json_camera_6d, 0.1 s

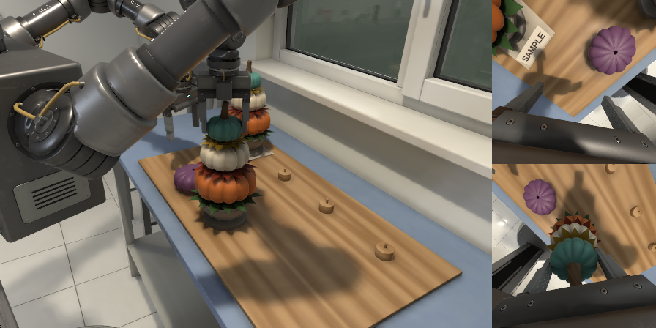R -48 -83 839, -1 88 47, 100 -1 6, 78. L -186 -104 1120, -1 88 47, -50 40 -77, 110. Base. Camera 583, 2 -88 -47
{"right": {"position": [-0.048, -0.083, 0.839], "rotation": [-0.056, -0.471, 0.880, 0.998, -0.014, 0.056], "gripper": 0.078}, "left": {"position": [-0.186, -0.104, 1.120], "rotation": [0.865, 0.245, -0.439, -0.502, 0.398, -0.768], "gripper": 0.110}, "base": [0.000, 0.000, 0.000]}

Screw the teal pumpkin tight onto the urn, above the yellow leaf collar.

{"right": {"position": [-0.049, -0.081, 0.838], "rotation": [0.474, -0.408, 0.780, 0.881, 0.235, -0.412], "gripper": 0.068}, "left": {"position": [-0.186, -0.104, 1.119], "rotation": [0.865, 0.245, -0.439, -0.502, 0.398, -0.768], "gripper": 0.110}, "base": [0.000, 0.000, 0.000]}
